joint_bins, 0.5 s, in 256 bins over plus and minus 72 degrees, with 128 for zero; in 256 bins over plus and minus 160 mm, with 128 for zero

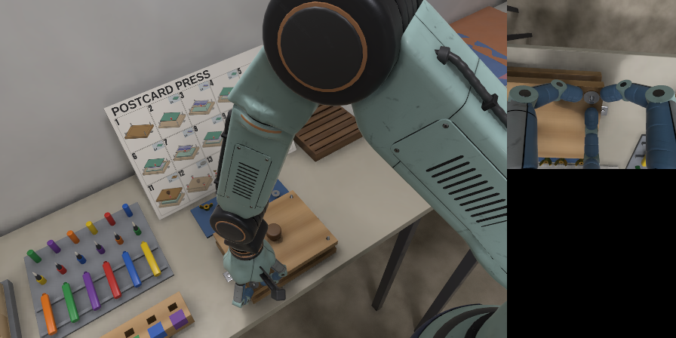R joints -36 41 120 -8 16 -26, 328 246 833, -1 0 -100, 34 94 -1, 25, tips 0 -21 133, 18 10 133, -18 10 133. Torso joints 319. Base. Camera 0 334 1559, 63 -22 -75, -42 -90 -8

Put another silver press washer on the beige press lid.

131 119 127 132 138 121 46 128 128 128 128 128 128 128 128 128 128 128 128 128
